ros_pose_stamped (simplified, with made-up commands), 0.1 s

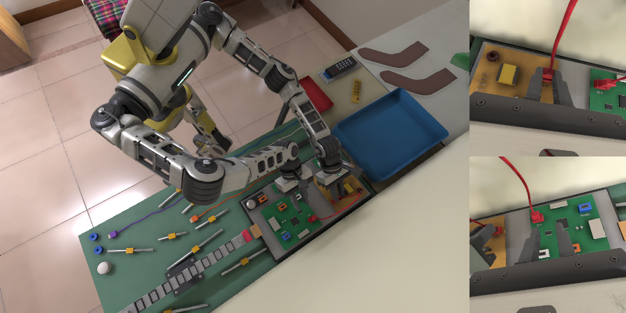R 599 -92 883, 64 -35 -68, -48 -88 0, 27. L 713 14 844, 65 -34 -68, -47 -88 -1, 18. Base. Camera 451 -326 1631, -16 33 -93, 86 50 3
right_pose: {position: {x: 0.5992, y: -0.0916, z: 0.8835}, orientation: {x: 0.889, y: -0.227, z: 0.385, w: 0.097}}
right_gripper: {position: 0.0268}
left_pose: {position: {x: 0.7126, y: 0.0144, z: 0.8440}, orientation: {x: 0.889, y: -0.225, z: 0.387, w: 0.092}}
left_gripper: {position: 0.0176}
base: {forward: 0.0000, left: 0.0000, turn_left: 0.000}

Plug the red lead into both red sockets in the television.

right_pose: {position: {x: 0.6008, y: -0.0916, z: 0.8819}, orientation: {x: 0.889, y: -0.227, z: 0.384, w: 0.098}}
left_pose: {position: {x: 0.7129, y: 0.0165, z: 0.8282}, orientation: {x: 0.894, y: -0.226, z: 0.375, w: 0.089}}
left_gripper: {position: 0.0000}
